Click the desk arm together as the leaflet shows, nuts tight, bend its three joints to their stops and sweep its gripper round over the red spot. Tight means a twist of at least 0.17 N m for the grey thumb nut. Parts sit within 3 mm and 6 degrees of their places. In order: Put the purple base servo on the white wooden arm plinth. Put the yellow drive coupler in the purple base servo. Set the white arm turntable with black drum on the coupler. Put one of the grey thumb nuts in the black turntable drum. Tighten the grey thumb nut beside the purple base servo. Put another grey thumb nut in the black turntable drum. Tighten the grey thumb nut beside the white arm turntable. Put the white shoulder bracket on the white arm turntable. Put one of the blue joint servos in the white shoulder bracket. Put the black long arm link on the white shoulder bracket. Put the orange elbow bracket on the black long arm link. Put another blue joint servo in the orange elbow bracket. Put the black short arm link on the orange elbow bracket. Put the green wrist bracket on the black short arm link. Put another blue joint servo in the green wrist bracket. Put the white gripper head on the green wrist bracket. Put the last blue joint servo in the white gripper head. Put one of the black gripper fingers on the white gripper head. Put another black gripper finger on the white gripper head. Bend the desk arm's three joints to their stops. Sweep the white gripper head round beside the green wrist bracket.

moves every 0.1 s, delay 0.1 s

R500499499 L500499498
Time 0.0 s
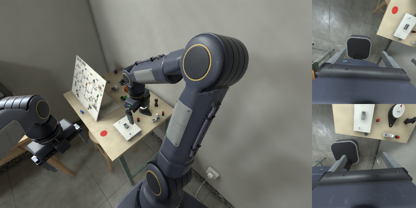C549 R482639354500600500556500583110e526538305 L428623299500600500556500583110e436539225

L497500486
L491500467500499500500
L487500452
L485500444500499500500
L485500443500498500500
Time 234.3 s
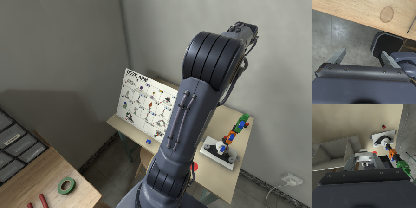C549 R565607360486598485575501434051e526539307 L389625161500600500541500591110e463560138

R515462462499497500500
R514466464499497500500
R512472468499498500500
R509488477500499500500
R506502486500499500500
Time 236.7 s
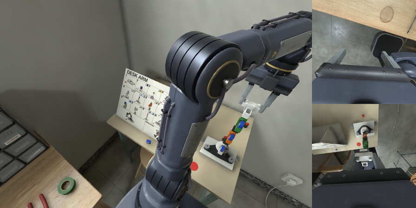C549 R579593325487598484579501439051e518535297 L389626161500600500541500591110e462560138

R501507499
R500504500
R500503501
R500503501
R500503500
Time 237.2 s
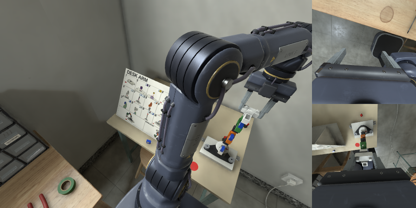C549 R580597324487598483579500439051e518535297 L389626161500600500541500591110e462560138

hold
R500502500
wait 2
R500503501
R500504501
hold
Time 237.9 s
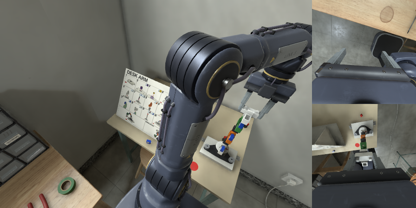C549 R580598324487598483579500439051e519535297 L389626161500600500541500591110e463560138

R500503500
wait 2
R499506501
R499509501
R499510501
R500511501
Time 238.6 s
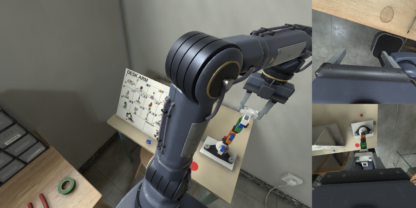C549 R580599324487598483579500439051e519535297 L389626162500600500541500591110e463560138

R500510501
hold
hold
R500505501
R500502500
R500500500
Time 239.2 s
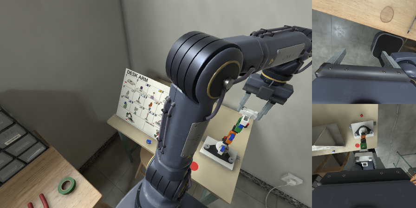C549 R580600324487598483579500439051e519535298 L389626162500600500541500591110e463560138

R500498500
hold
hold
R500498500500500500510
R500498500500500500508
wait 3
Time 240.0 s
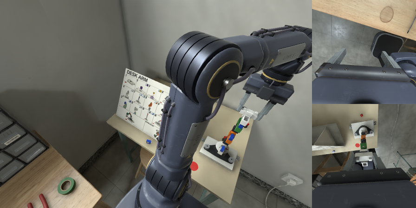C549 R580600324487598483579500439061e519535297 L389625161500600500541500591110e462560138

hold
hold
hold
R496483499500499500500
R490470497500498500475
R474479488500492500500
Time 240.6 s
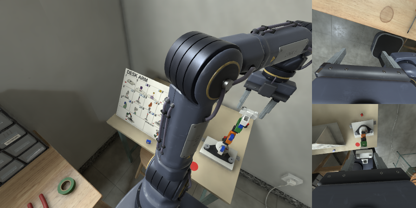C549 R579595323487598483580500439059e518535297 L389626161500600500541500591110e462560138

R458498480500486500500e468495459
R447506482500482500500
R445507492500480500500
R445512502500476500500
R448519509500475501500
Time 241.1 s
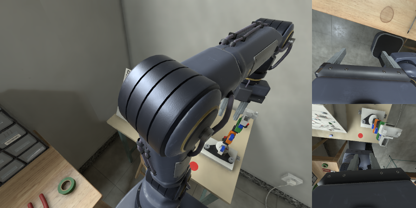C549 R554594317493598481594500466034e504534276 L389626162500600500541500591110e463560138

R454529512500473501500e498504478
R459536514500472501500e504502486
R461540515500471501500e511501492
R463542514500471501500
R464544514500470500500
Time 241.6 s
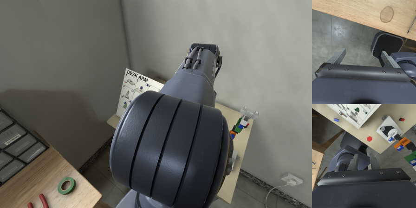C549 R531612324504598479598500517034e504536264 L389626161500600500541500591110e463560138

R465542515501470500500
R464542515501471501500
R464543515500472501500
R463544516500472501500
R462544516500473501500
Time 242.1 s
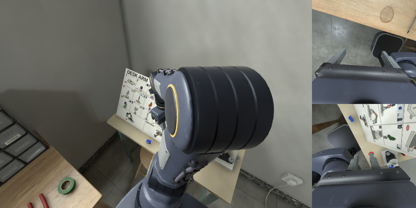C549 R512635331515598484575499566034e516534275 L389626161500600500541500591110e463560138

R462544516500475501500
R464543515500478501500
R465543514501481502500
R467544513501483502500
R479538508500489501500e502534562
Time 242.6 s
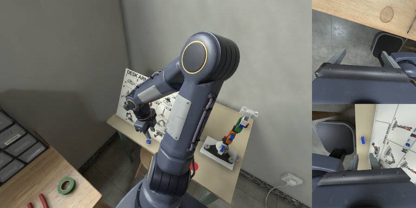C549 R493658338519598491541500591034e527541314 L389626161500600500541500591110e463560138

R490532504500494501500e499528543
R497519501
R500507500501499500500
hold
hold
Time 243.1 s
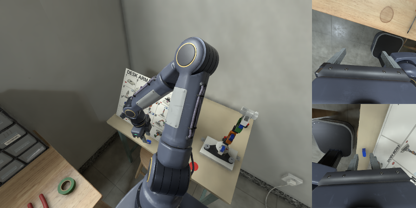C549 R489670340520598493533500594034e527553333 L389626161500600500541500591110e463560138

hold
hold
R503508499
R506517498499499500500
R506519498
R504515499
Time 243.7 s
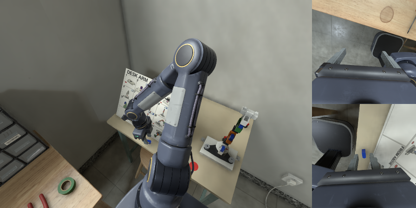C549 R490674340520598493533501595034e527555336 L389626161500600500541500591110e463560138

R502508499
hold
R501500500
R501500500500500500466
hold
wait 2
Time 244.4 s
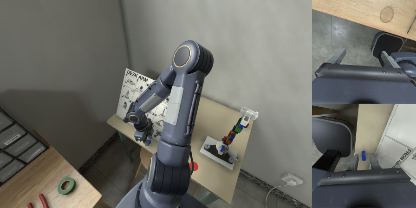C549 R491678339520598493532501595034e527558339 L389626161500600500541500591110e463560138

hold
hold
hold
hold
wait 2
R498482499500499500500
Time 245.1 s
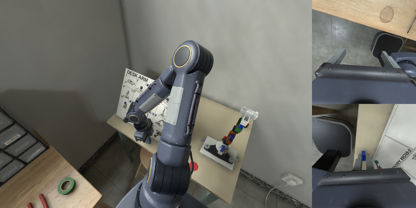C549 R491678339520598493532501595011e527558339 L389626161500600500541500591110e463560138

R496463498500496500500
R491452495500487500500
R485449493500478500500
R481447492500470500500
R480448491500466500500
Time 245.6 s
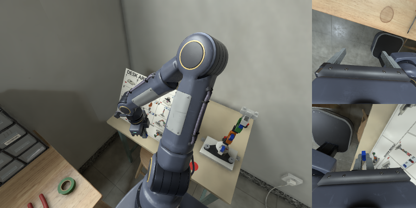C549 R486656337521598498510500600011e527546322 L389626161500600500541500591110e463560138

R480449492499463500500
R481452492499463500500
R481454492500462500500e499489452
R481455493500461500500e501493457
R481456493500462500500
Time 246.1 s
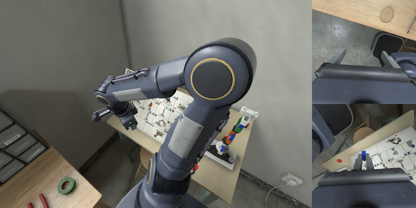C549 R476630333518598512444500583011e526536296 L389626161500600500541500591110e463560138

R481456493499462500500
R482456493500462500500
R481454493500462500500
R480454492500463500500
R479451491500463500500e507502505
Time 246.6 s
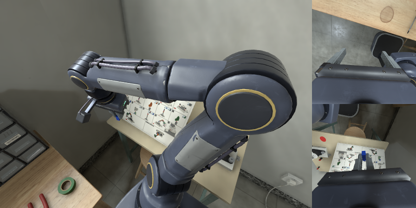C549 R465606329506598520404500527011e531536284 L389626161500600500541500591110e463560138

R479450491500466500500e502501511
R479450491500469499500e499501519
R481456492500475499500
R484463494500481500500
R491478497500490500500
